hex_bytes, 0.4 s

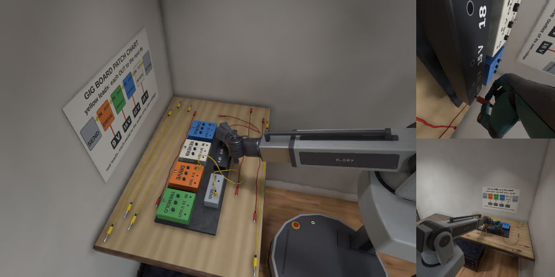R 96 804 817, 47 40 79, -88 15 45, 0, tips 18 38 103, 19 59 104, 7 32 70, -8 29 63, -18 31 57. Base. Camera 902, -1 72 69, 100 1 0

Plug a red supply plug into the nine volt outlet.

81F80380F800800800FFF800800800800800800800800800800800800800800800800800800
